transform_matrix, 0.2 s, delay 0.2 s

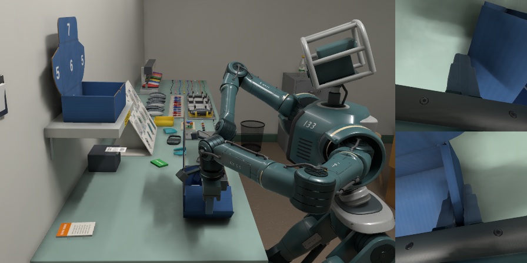R 460 -103 38, 46 -1 -89, -1 -100 0, 8. L 441 198 71, -1 -19 -98, -1 -98 19, 0. Base. Camera 543 1200 627, -6 -95 -30, -100 5 2
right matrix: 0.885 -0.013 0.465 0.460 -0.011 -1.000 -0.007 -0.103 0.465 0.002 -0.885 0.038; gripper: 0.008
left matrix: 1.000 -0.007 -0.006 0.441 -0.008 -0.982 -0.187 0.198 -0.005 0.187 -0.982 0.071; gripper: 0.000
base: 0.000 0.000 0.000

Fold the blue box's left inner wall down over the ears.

right matrix: 0.885 -0.012 0.465 0.460 -0.012 -1.000 -0.003 -0.100 0.465 -0.003 -0.885 0.037; gripper: 0.000
left matrix: 1.000 -0.004 -0.012 0.442 -0.009 -0.921 -0.390 0.176 -0.010 0.390 -0.921 0.078
